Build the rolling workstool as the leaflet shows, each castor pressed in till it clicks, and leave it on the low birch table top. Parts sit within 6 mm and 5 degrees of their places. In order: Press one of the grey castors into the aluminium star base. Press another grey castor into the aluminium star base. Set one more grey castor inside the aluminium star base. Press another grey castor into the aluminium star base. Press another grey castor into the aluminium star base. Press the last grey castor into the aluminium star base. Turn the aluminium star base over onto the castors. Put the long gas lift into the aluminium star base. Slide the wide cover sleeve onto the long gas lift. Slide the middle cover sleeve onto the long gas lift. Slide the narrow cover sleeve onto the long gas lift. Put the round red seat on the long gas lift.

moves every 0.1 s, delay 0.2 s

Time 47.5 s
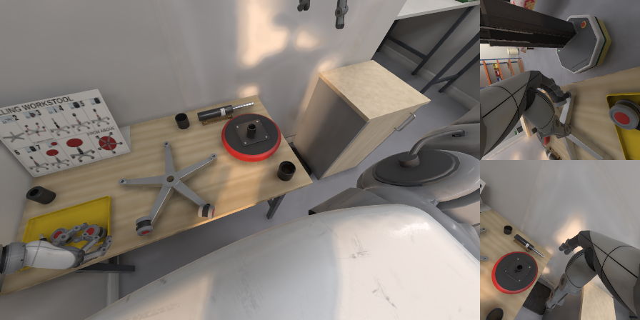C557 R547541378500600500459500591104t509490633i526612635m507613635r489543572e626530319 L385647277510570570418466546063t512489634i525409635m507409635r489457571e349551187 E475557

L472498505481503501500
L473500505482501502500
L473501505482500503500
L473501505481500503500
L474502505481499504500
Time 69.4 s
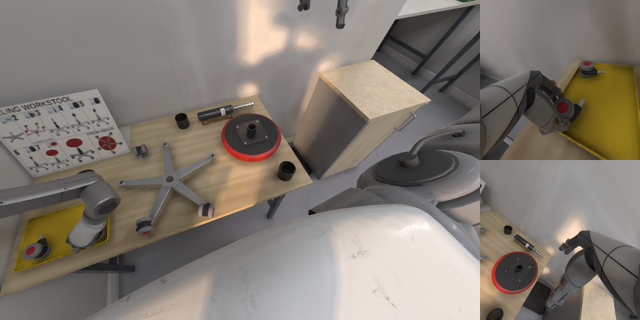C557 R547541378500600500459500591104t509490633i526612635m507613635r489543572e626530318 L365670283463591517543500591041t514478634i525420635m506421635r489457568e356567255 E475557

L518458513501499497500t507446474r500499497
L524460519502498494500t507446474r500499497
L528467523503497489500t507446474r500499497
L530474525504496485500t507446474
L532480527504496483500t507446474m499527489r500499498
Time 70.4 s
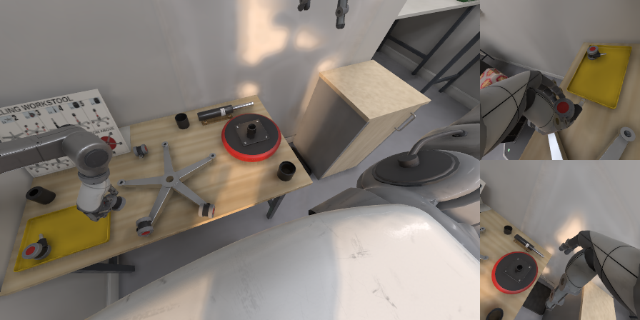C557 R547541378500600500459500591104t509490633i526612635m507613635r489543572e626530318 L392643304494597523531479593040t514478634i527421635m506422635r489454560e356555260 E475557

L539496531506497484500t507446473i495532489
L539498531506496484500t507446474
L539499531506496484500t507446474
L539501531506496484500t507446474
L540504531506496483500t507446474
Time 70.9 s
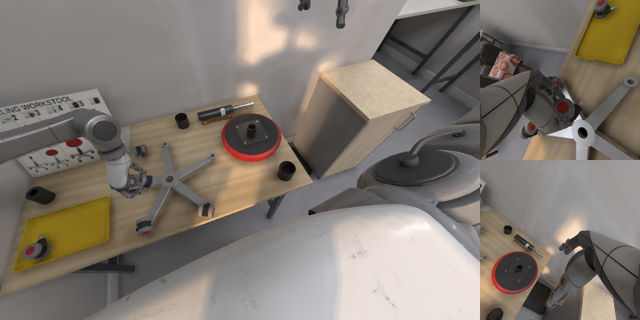C557 R547541378500600500459500591104t509490633i526612635m507613635r489543572e626530318 L415640321520592533516464592040t514478634i526420635m505422635r489453560e360560267 E475557

L539505531506496483500t507446474
L538507530507496483500t507446474
L538509530508496483500t507446474
L536511528507496483500t507446474
L534513526507496483500t507446474
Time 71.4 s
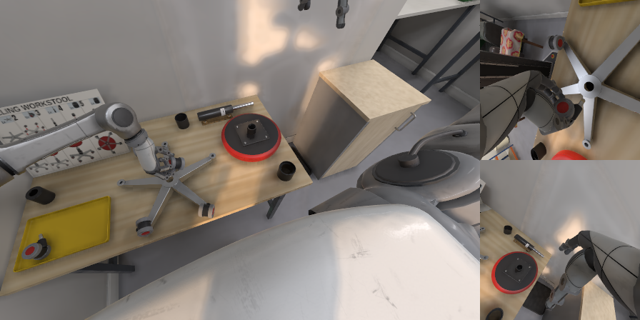C557 R547541378500600500459500591104t509490633i526612635m507613635r489543572e626530318 L438641339544579543497454589040t514478634i526420635m505422635r489453560e368572274 E475557

L531515524508495483500t507446474
L528516521508495483500t506446474
L524517518507495483500t506446474
L520520515507495483500t506446474
L516524511507495486500t506446474
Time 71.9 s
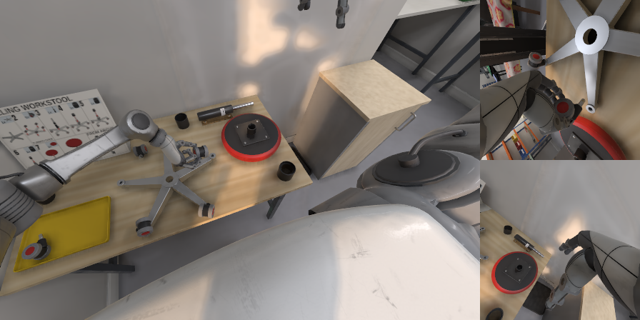C557 R547541378500600500459500591104t509490633i526612635m507613635r489543572e626530318 L457648353562556555475449582040t514478634i526420635m505422635r489453560e379590275 E475557

L512525508506496489500t506446473
L506517504504497493500t506446473
L502507500t506446474
L500502498t506446474i496533489
Lt506446474
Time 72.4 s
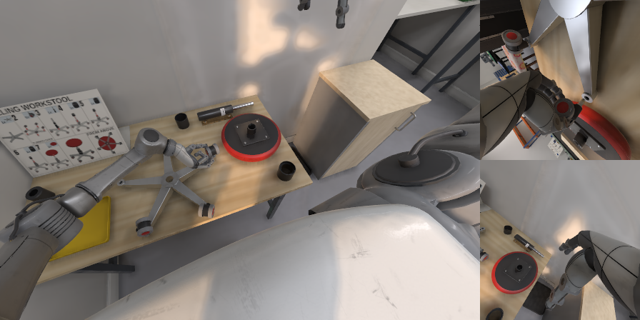C557 R547541378500600500459500591104t509490633i526612635m507613635r489543572e626530318 L465657360569535563457449575040t514478634i526420635m505422635r489453560e389607271 E475557

Lt506446474
L500499499t506446473
Lt506446473
L500500499502500499500t506446474m501527489
L499502500503500499500t506446474
L499503499t506446474
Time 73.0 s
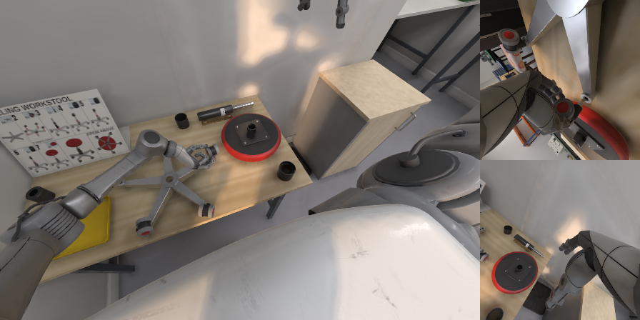C557 R547541378500600500459500591104t509490633i526612635m507613635r489543572e626530318 L465658360569535564457449574040t514478634i526420635m505422635r489453560e389607271 E475557

L499504499t506446473m498527489
L499506499t506446473
L500508499t506446473
L499513499t506445473
L499518500t506444473i495530490m498525490
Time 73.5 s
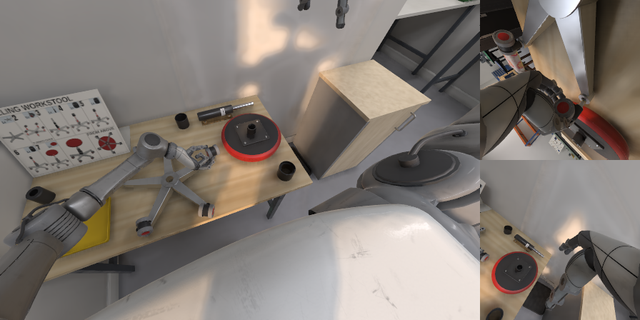C557 R547541378500600500459500591104t509490633i526612635m507613635r489543572e626530319 L465660361569532565456447573040t514479634i527422635m508422635r489453560e390609270 E475557

L499522501t508442473i496527490m498525489
L499526502t508440473
L499523503t508440473
L499518502t508441473i495523491
L500509500t507445474m497528488
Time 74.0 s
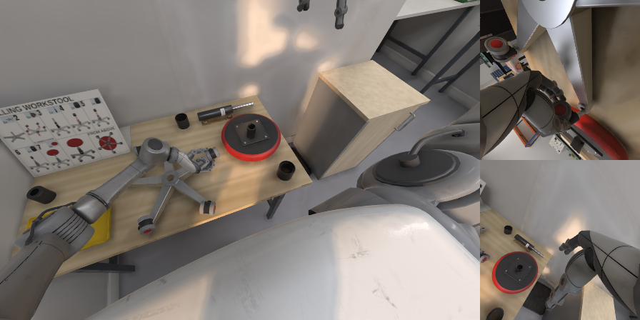C557 R547541379500600500459500591104t509490633i526612635m507613635r489543572e625530320 L465667361569531565456447572039t513481634i527428634m508423634r489453560e393612270 E475557

L499501499t507448475i496519493m497530487
L499494498t507448475i498518493
L499487499t506448475
L500483499t506448476
L500483499t506448475
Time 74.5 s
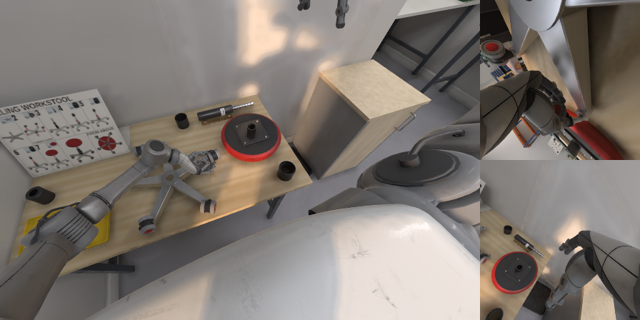C557 R547541378500600500459500591104t509490633i526612635m507613635r489543572e626530318 L465669360569533565456447573033t514476633i525432633m506421634r489453560e395613270 E475557

L499488499t506449475
Lt505449475m499531486
L500498499t505449475
Lt505449476i497516494
Lt505449476
Lt505449476
Lt504449475
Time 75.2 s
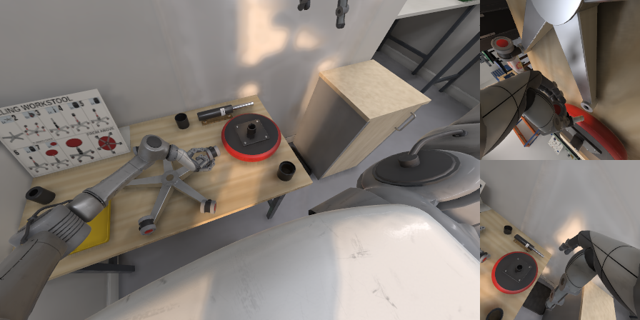C557 R547541378500600500459500591104t509490633i526612635m507613635r489543572e626530318 L465664360569533565456448573033t514476633i525432633m507421634r489453560e392610270 E475557

L500496498t504449475
L500494498t504449475
L499495499t504449476
Lt504449476
Lt503449476
Lt503449476
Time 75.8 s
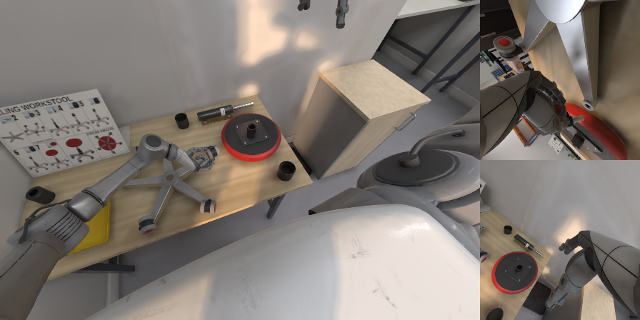C557 R547541378500600500459500591104t509490633i526612635m507613635r489543572e626530318 L465662360569533565456448573033t514476633i525432633m507421634r489453560e391610270 E475557

Lt503449476i498516494
Lt503449476
Lt501460485i499512496m499524491
L500503499t500485497i499504499m500509498
L500507499t500501500i499500500m500501500
L500505498i499499500m501500500
Li500499500m500499500
Lt500499500i500499500
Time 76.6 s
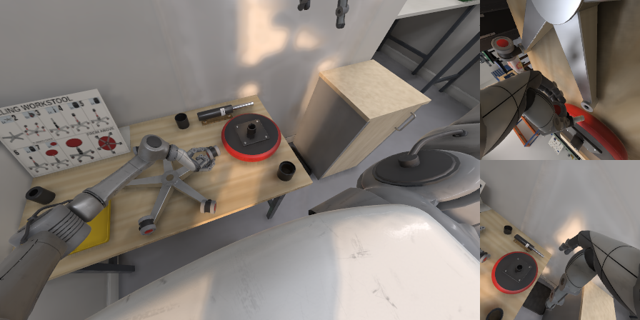C557 R547541378500600500459500591104t509490633i526612635m507613635r489543572e626530318 L465664360569533565456448573035t514478634i525431634m507421635r489453560e392610270 E475557

Lt500502500i500497500m500498500
Lt499506500i500491501m500494500r500502504
Lt499507500i501487501m500490500r500501505
Lt499508500i501485501m500488500r500501506
Lt499507500i500488501m500490500r500501506
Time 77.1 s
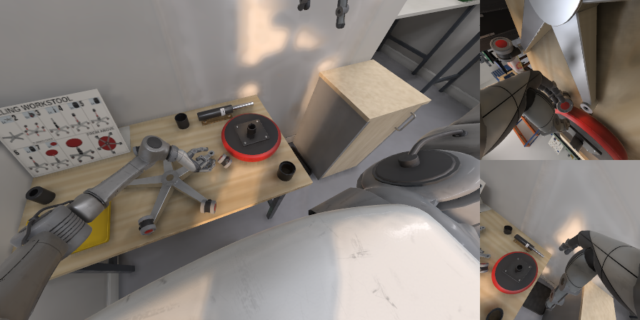C557 R547541378500600500459500591104t509490633i526612635m507613635r489543572e626530318 L465664360569533565456448573041t514480634i525427634m507417635r489454561e392610270 E475557

Lm500495500r500501505
Li500496500m500499500r500502504
Lm500502500
hold
Lm500503500
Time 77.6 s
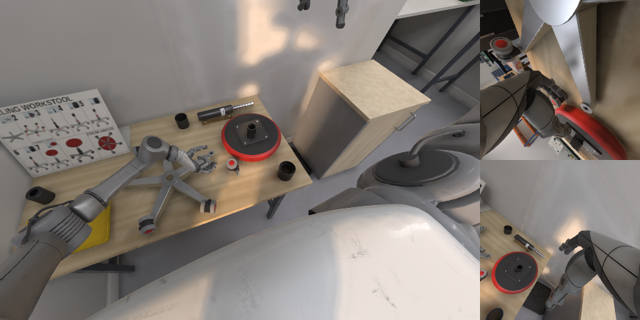C557 R547541378500600500459500591104t509490633i526612635m507613635r489543572e626530318 L465664360569533565456448573065t512489634i525410635m507405635r489456570e392610270 E475557

Lm500503500
L501492499499500500500
L504476498497499500500
L506467498493496501500
L507473498488494501500
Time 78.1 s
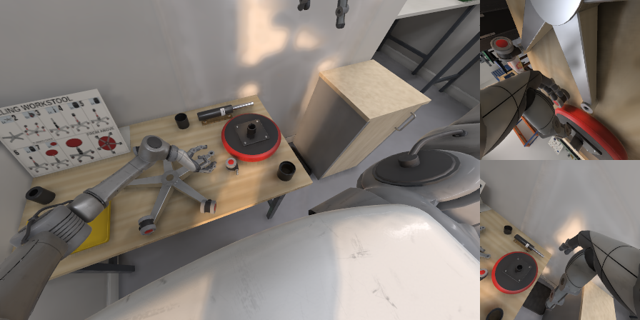C557 R547541378500600500459500591104t509490633i526612635m507613635r489543572e626530318 L466663360569533565456448573064t512490633i526409635m507409635r489457571e392610270 E475557

L508480498485492501500
L509484498484492502500
L509487498483491502500
L510488498483491502500
L510489498484491502500
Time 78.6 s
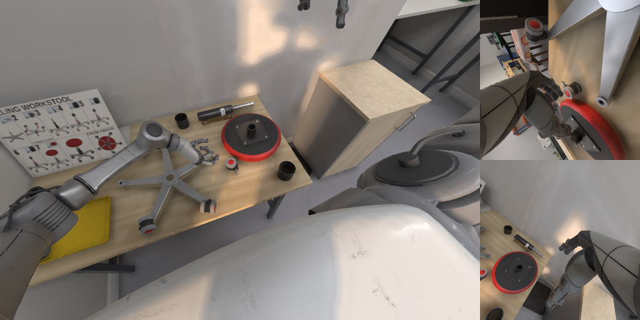C557 R547541378500600500459500591104t509490633i526612635m507613635r489543572e626530318 L469651360559550563448463577064t512490633i526409635m507409635r489457571e388601276 E475557

L510489498484491503500
L510491498484491503500
L511492499485490503500
L511493499485490503500
L511494498484490503500
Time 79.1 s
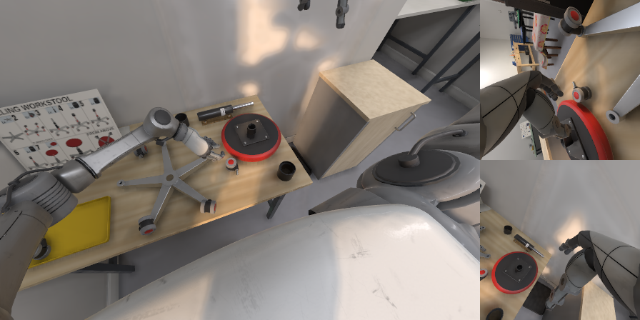C557 R547541378500600500459500591104t509490633i526612635m507613635r489543572e626530318 L474647359546571554436485575064t512490633i526409635m507409635r489457571e390593284 E475557

L511496498484490504500
L511496499485490504500
L511498499486489504500
L511499499486489505500
L511500499485489505500
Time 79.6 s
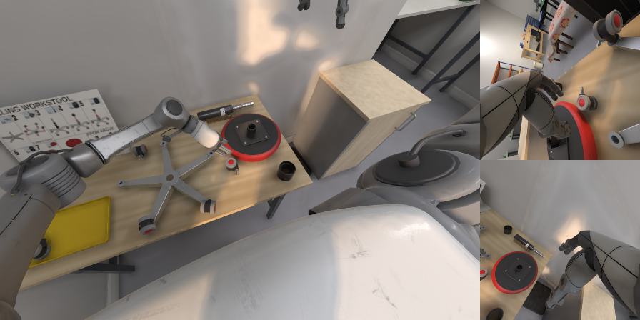C557 R547541378500600500459500591104t509490633i526612635m507613635r489543572e626530318 L480645358531588537423500563064t512490633i526409635m507409635r489457571e397587292 E475557

L510501499485489505500
L509502499486489505500
L509504499487489505500
L508504500487489505500
L508505499487489506500
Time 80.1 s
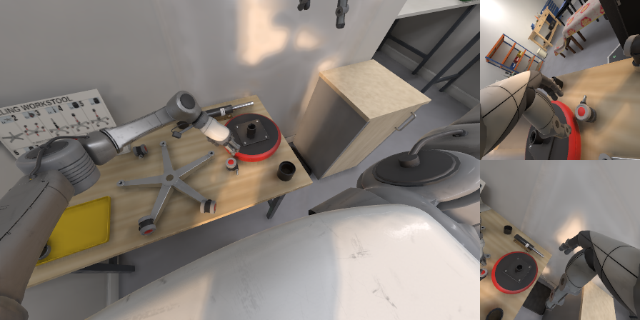C557 R547541378500600500459500591104t509490633i526612635m507613635r489543572e626530318 L485647357515598516411507544064t512490633i526409635m507409635r489457571e405583298 E475557

L507507499487488506500
L506508500487488506500
L505510501488489506500
L505515500489490506500
L503515499491492505500
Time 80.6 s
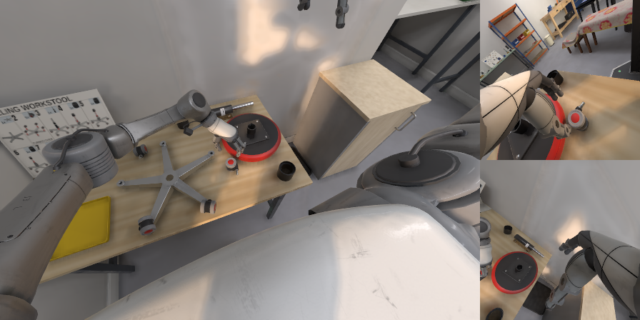C557 R547541378500600500459500591104t509490633i526612635m507613635r489543572e626530318 L489651357503600492403505522064t512490633i526409635m507409635r489457571e416582302 E475557

L501508498496495503500
L500502498
hold
hold
hold
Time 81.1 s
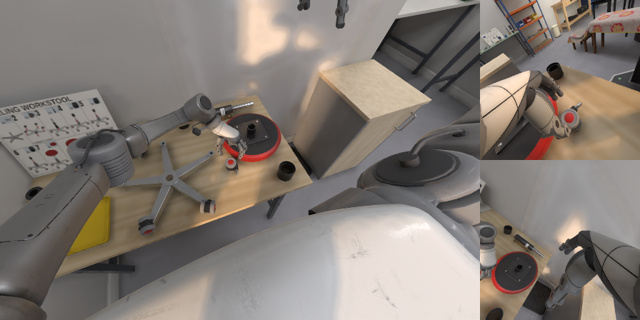C557 R547541378500600500459500591104t509490633i526612635m507613635r489543572e625530318 L490656356498598479400500509064t512490633i526409635m507409635r489457571e424584303 E475557

L500499499
hold
L499506499
L499521499499500499500
L499532498t501496500i500503500m500503500
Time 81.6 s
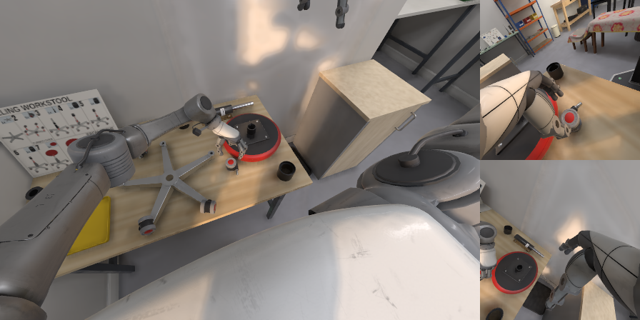C557 R547541378500600500459500591104t509490633i526612635m507613635r489543572e625530318 L490656356498598480400500509064t512490633i526409635m507409635r489457571e424584303 E475557

L500532498t501494500i500505500m500505500
L500523498i500505500m500505500e523509498
L499510498t501496500i500505500m500505500e513502499
Lt501496500i500505500m500505500
Li500505500m500505500
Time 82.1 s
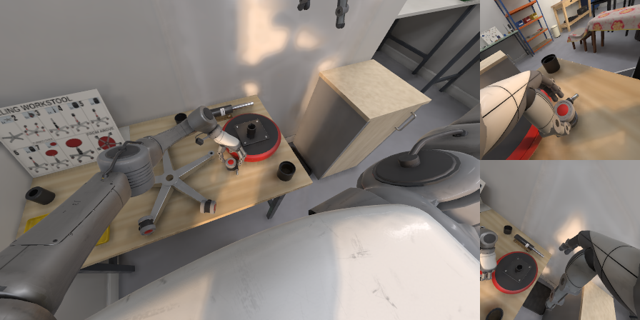C557 R547541378500600500459500591104t509490633i526612635m507613635r489543572e625530318 L490671356499598478400501510055t513485633i526414635m507413635r489457571e434591301 E475557

Lt500497500i500505500m500505500
L500499498t501496500i500505500m500505500
Lt500501500i500499500m500501500
Lt501481497i499508499m500508498r500500499
Lt504460488i498518495m499517493r500500497
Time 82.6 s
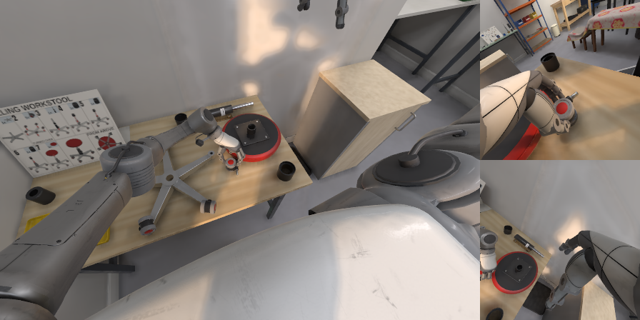C557 R547541378500600500459500591104t509490633i526612635m507613635r489543572e626530318 L490671357499598479400501510045t513482634i526420635m507420635r489457571e435591301 E475557

Lt507445476i497529491m499526489
Lt507447476m499526489r500500497
Lt507446475i497531490m499528488r500500497
Lt507446475r500500497
L499498497t507446475i496531490r500499497
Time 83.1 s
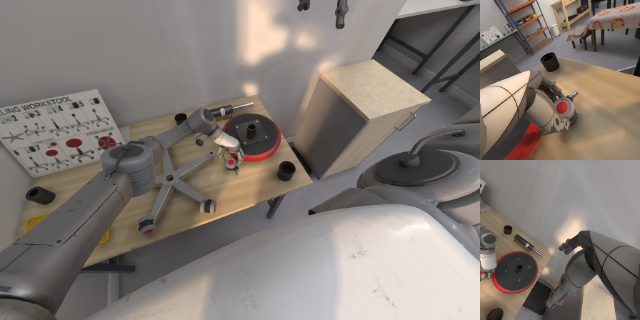C557 R547541378500600500459500591104t509490633i526612635m507613635r489543572e626530318 L490671357499598479400501510041t514478634i526421635m506421635r489457568e435591301 E475557

Lt507446474m500527489r500499497
Lt507446474r500499497
Lt507446474r500499497
Lt507446474
L499496498t507446474r500499498
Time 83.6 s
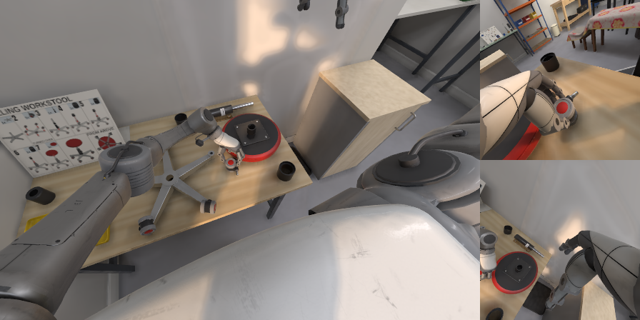C557 R547541378500600500459500591104t509490633i526612635m507613635r489543572e626530318 L490671356499598479400501510040t514478634i527421635m505423635r489456563e434591301 E475557

L494480496t507446474r500498499
L487462495t507446474
L475454492502499498500t507446474
L466457489505498495500t506446474
L458464487509497492500t506446474
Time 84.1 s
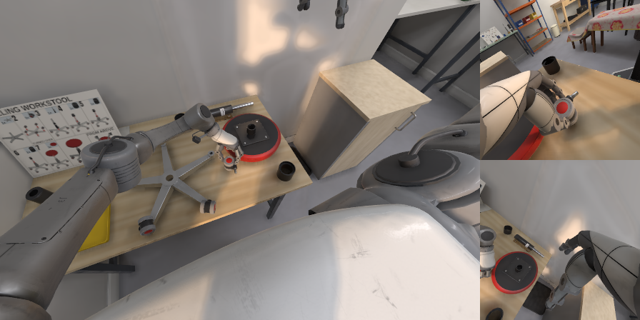C557 R547542378500600500459500591104t509490633i526612635m507613635r489543572e625530318 L487664356498598479400500509040t514478634i527421635m505423635r489453560e424586302 E475557

L454471485512495490500t506446474
L452477483514494490500t506446474
L450482483515493491500t506446474
L449485483515493493500t506446474
L448488482516492495500t506446474
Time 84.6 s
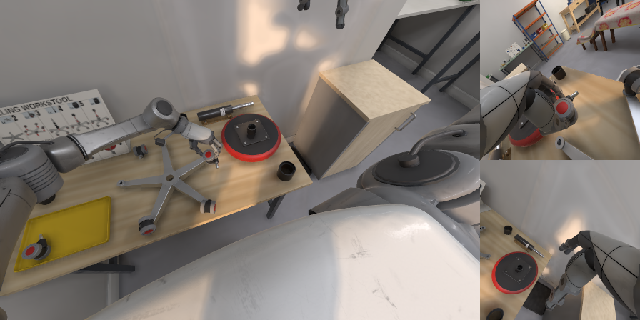C557 R547541378500600500459500591104t509490633i526612635m507613635r489543572e626530318 L466646350513599499401513504040t514478634i527421635m505423635r489453560e386579288 E475557

L447492482516492497500t506446474
L447494482516491499500t506446474
L449496482516490502500t506446474
L450498482516490503500t506446474
L451500483515491505500t506446474i495531489
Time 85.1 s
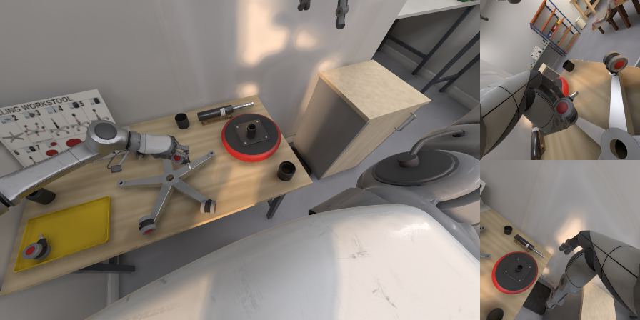C557 R547541378500600500459500591104t509490633i526612635m507613635r489543572e626530318 L438640343518593531402521493040t514478634i527421635m505423635r489453560e361581258 E475557

L453502484514491506500t506446474
L456504485514490507500t506446474
L458505485514490509500t505446474
L461506486513491511500t505446474
L463507487513491511500t505446474
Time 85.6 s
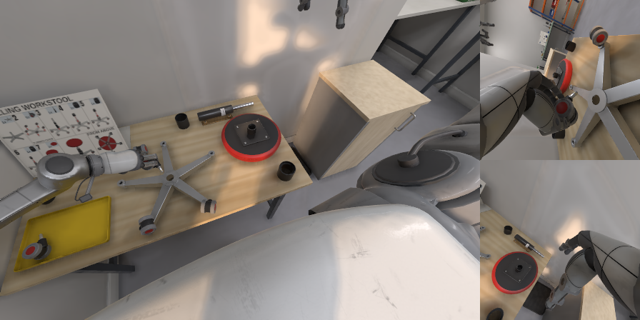C557 R547541378500600500459500591104t509490633i526612635m507613635r489543572e626530318 L411640336501581558403515481040t514478634i524421635m504423635r489453560e352581229 E475557

L466508488512491512500t505446474
L469509489511491513500t505446474
L472510490511492513500t505446474
L474512491511492514500t504446474
L477512492510492515500t504446474
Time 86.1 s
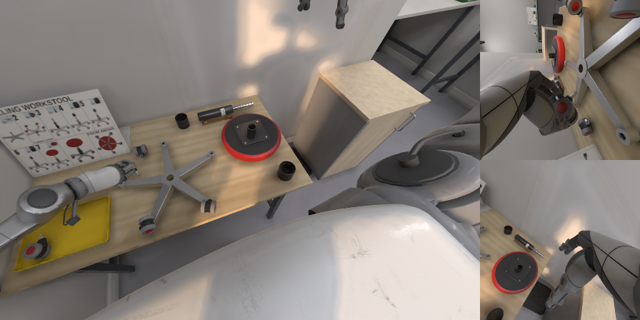C557 R547541378500600500459500591104t509490633i526612635m507613635r489543572e626530319 L390644331474563573406501466040t514478634i524421635m504423635r489453560e352583211 E475557

L479512493509492515500t504446474
L482513494508492516500t504446474m502526489
L485515494508493516500t504446474
L487519495507494515500t503446474
L490522496506495512500t503446474
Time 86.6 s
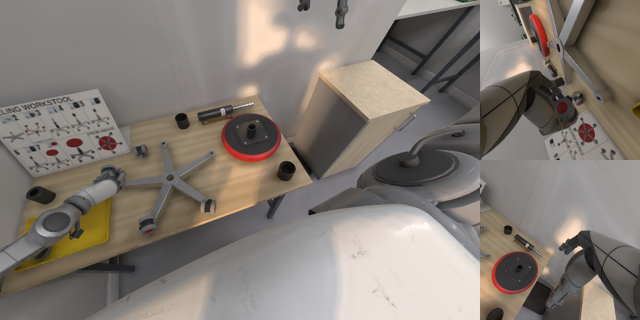C557 R547541378500600500459500591104t509490633i526612635m507613635r489543572e626530319 L376650328449538577414484452040t514478634i524421635m505423635r489453560e352584207 E475557

L494516497503497508500t503446474m499526489
L498506498t503446474
L500501499t503446474
Lt503446474
Lt503446474
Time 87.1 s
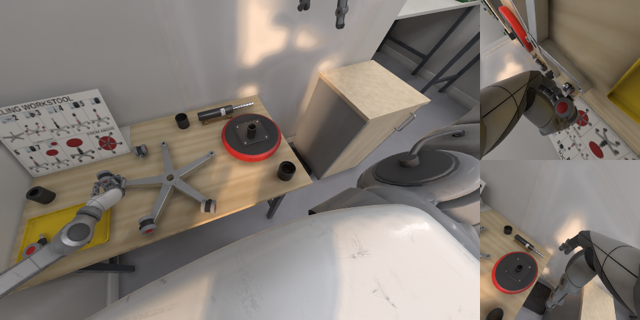C557 R547541378500600500459500591104t509490633i526612635m507613635r489543572e626530319 L371658326438521576422473444040t514478634i525421635m506422635r489453560e356591208 E475557

Lt503446474
Lt503446474
Lt503446474
Lt503446474
L501499500t503446474
Lt502446474
Lt502446474
Lt502446474
Lt502446474
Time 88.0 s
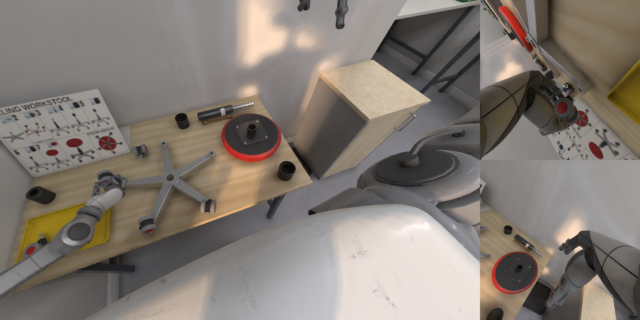C557 R547541378500600500459500591104t509490633i526612635m507613635r489543572e626530319 L371658326438521576422473444040t514478634i525421635m506423635r489453560e355592208 E475557

L500499499501502500500t502446474
L498499499502506501500t502446474
L496501499503509502500t502446474
L496502499503511502500t502446474
L496502500502511501500t502446474
L496501500501511501500t501446474
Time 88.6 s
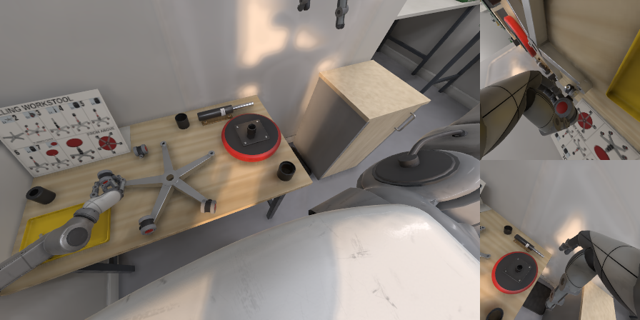C557 R547541378500600500459500591104t509490633i526612635m507613635r489543572e626530319 L370658327446517582417473451040t514478634i525421635m506423635r489453560e354589209 E475557

L497501500501509501500t501446474
L498501499t501446474
Lt501446474
L501500499t501446474
L501502499t501446474
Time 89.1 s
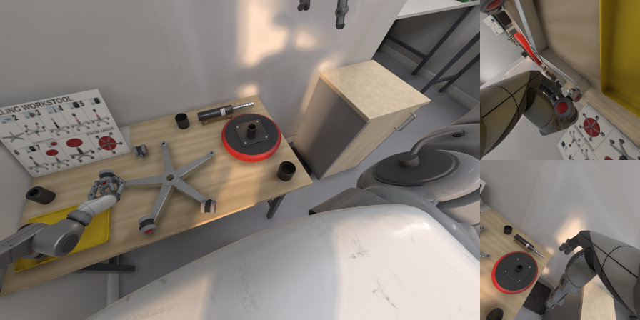C557 R547541378500600500459500591104t509490633i526612635m507613635r489543572e626530318 L369659327458515589411473463040t514478634i525421635m506423635r489453560e351580216 E475557

L500504499t501446474
L500505500t501446474m500526490
L501505500t501446474
L501504499t501446474
L500502499t500446474
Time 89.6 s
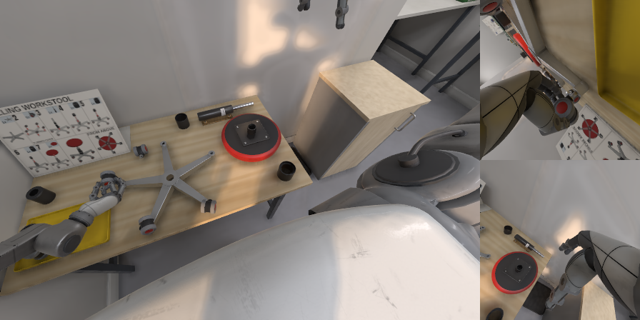C557 R547541378500600500459500591104t509490633i526612635m507613635r489543572e626530319 L369662327458515589411473463040t514478634i525421635m505423635r489453560e351582217 E475557

Lt500446474
Lt500446474
L501499499t500446474
Lt500446474
Lt500446474
L500501499t500446474
L500506499t500446474
L500510499t500446474
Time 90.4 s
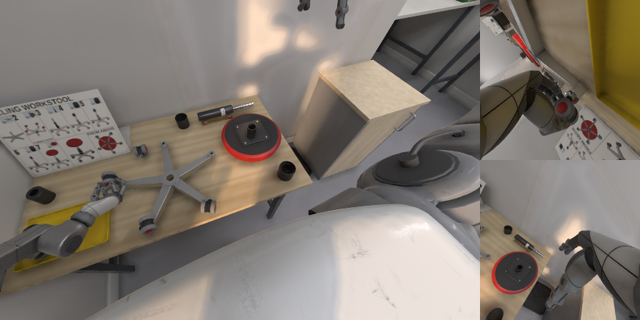C557 R547541378500600500459500591104t509490633i526612635m507613635r489543572e626530319 L370663327458515589411473463040t514478634i525421635m505423635r489453560e351583218 E475557

L500512499t499446474
L501512499t499446474
L500516499t499445473i498530490
L500517499t508444473m501526488
Lt508443474
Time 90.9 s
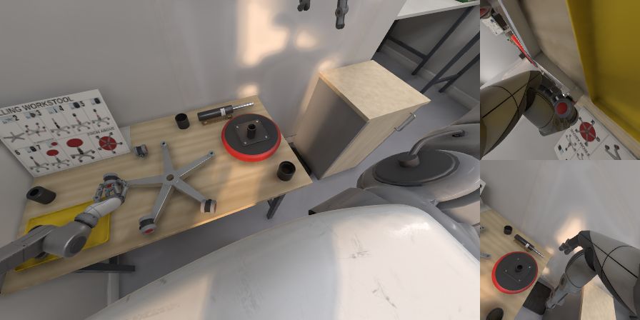C557 R547541378500600500459500591104t509490633i526612635m507613635r489543572e626530319 L369667328458513590411473462040t514480634i524422635m504424635r489453560e352586220 E475557

L498513498t508442474i497526491
L498507497t508441473m502523489
L498500498t508441473
L498493498t508442474
L498490498t508443474
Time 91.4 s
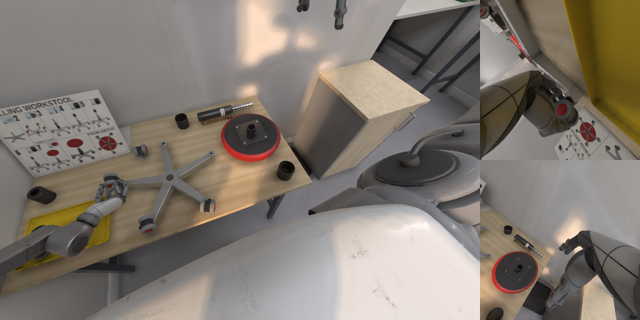C557 R547542379500600500459500591104t509490633i526612635m507613635r489543572e625530320 L369667328457513590412473462040t513482634i525424635m504426634r489453560e352587220 E475557

L499491499t507445475i497529490m500526488
Lt507446475i496531489m499528487
Lt507446475
L499496499t507446475
Lt507446475
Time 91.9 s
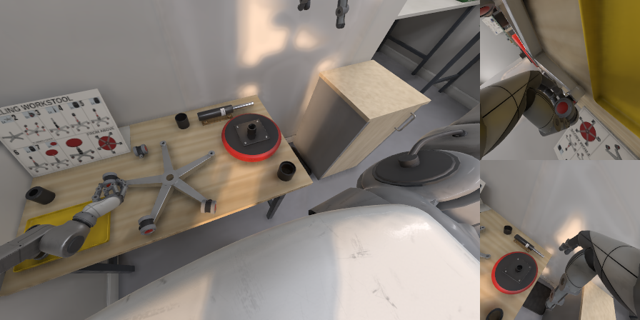C557 R547541378500600500459500591104t509490633i526612635m507613635r489543572e626530318 L370665327458515589411473462040t514479634i527422635m506423635r489453560e352584218 E475557

Lt507446475
Lt506452481i497527492m502524490
L500499499t502479496i499512498m501510497
L500502499t500501500i499500500m499500500
L500502499i499500500m499500500
